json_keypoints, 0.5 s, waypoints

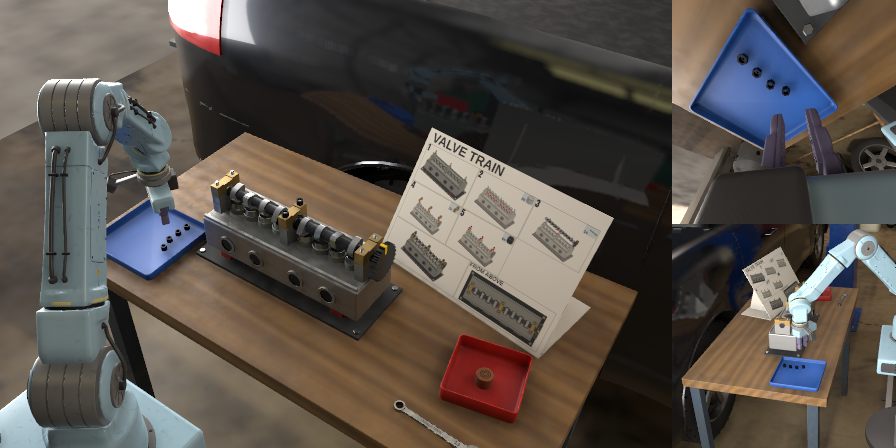R 497 300 109, 0 -1 -100, -53 -85 0, 22. Base. Camera -224 -666 1030, 63 44 -64, 57 -82 0
{"arm": {"points": [497.1, 300.9, 229.3, 508.7, 318.0, 109.2, 486.2, 282.4, 109.3]}, "base": [0.0, 0.0, 0.000]}

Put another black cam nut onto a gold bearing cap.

{"arm": {"points": [486.5, 318.4, 153.0, 486.8, 338.8, 32.9, 487.0, 296.7, 33.1]}, "base": [0.0, 0.6, 0.000]}
